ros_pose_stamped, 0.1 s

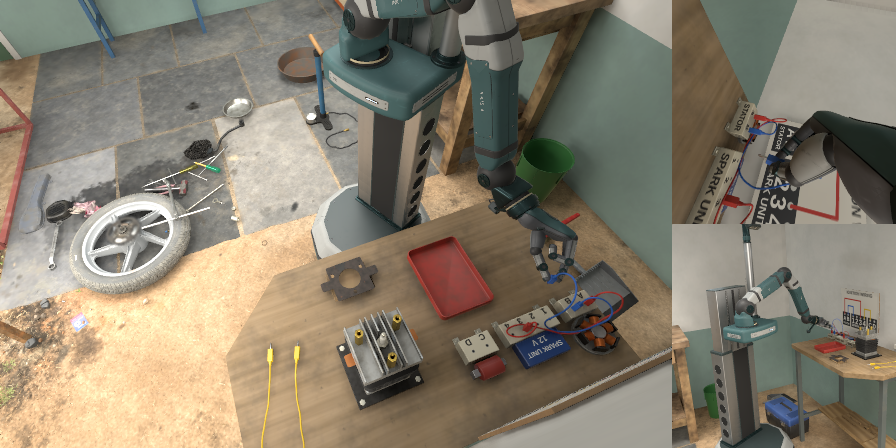R 227 664 928, 67 55 -51, -55 82 16, 0, tips 16 37 124, 16 56 125, 6 45 63. Base. Camera 760 624 1631, -38 -43 -82, -71 71 -5
pose: {position: {x: 0.2274, y: 0.6642, z: 0.9285}, orientation: {x: -0.213, y: 0.841, z: 0.212, w: 0.450}}
gripper: {position: 0.0000}
thumb: {thumb_x: 0.0160, thumb_y: 0.0367, thumb_z: 0.1240}
index: {index_x: 0.0159, index_y: 0.0565, index_z: 0.1253}
middle: {middle_x: 0.0064, middle_y: 0.0450, middle_z: 0.0629}
base: {forward: 0.0000, left: 0.0000, turn_left: 0.000}

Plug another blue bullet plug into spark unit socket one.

pose: {position: {x: 0.2497, y: 0.6899, z: 0.9095}, orientation: {x: -0.224, y: 0.822, z: 0.203, w: 0.483}}
thumb: {thumb_x: 0.0197, thumb_y: 0.0585, thumb_z: 0.1146}
index: {index_x: 0.0197, index_y: 0.0361, index_z: 0.1165}
